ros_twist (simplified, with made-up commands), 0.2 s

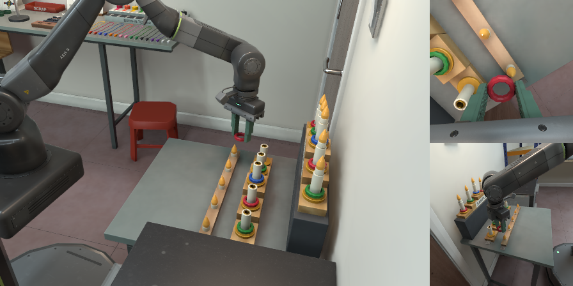R 366 -551 100, 0 1 -100, 38 93 1, 38. Base. Camera -545 -816 680, 78 30 -54, 38 -93 4

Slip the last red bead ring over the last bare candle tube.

twist: {linear: {x: 0.007, y: -0.213, z: 0.030}, angular: {x: 0.00, y: 0.00, z: 0.00}}
gripper: {position: 0.034}
cmd_vel: {linear: {x: 0.000, y: 0.000}, angular: {z: 0.00}}
